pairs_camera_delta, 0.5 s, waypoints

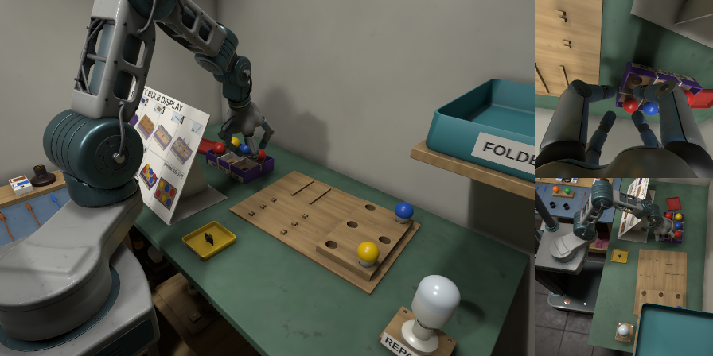R -49 -89 951, 13 64 75, -30 -70 65, 47, tips 0 -33 157, 33 0 157, 0 33 157, -34 0 157. Base. Camera 533, 3 -86 -51

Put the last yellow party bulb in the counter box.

position x=+115 y=+81 z=-147 rotation rx=-0.5 ry=+14.7 rz=+7.5 grip=-1 thumb thumb_x=+0 thumb_y=+0 thumb_z=+0 index index_x=-1 index_y=+0 index_z=+0 middle middle_x=+0 middle_y=+0 middle_z=+0 ring ring_x=+0 ring_y=+0 ring_z=+0 | base forward=+0 left=+0 turn_left=+0.0
